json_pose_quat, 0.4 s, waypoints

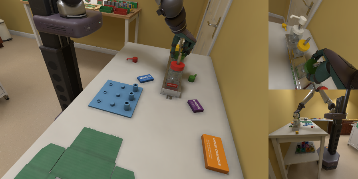R 622 -30 999, 0 0 -100, 75 66 0, 49, tips 15 14 124, 24 78 125, 6 78 125, -10 42 57, -22 41 52. Base. Camera 582 -708 1289, -18 76 -63, 96 28 7
{"arm": {"position": [0.622, -0.030, 0.999], "rotation": [0.001, -0.412, -0.911, 0.000], "gripper": 0.049, "thumb": [0.015, 0.014, 0.124], "index": [0.024, 0.078, 0.125], "middle": [0.006, 0.078, 0.125], "ring": [-0.010, 0.042, 0.057], "little": [-0.022, 0.041, 0.052]}, "base": [0.000, 0.000, 0.000]}

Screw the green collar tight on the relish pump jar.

{"arm": {"position": [0.620, -0.031, 0.995], "rotation": [0.002, -0.735, -0.678, 0.005], "gripper": 0.034, "thumb": [0.018, 0.044, 0.117], "index": [0.023, 0.064, 0.122], "middle": [0.006, 0.064, 0.121], "ring": [-0.010, 0.043, 0.056], "little": [-0.021, 0.042, 0.051]}}
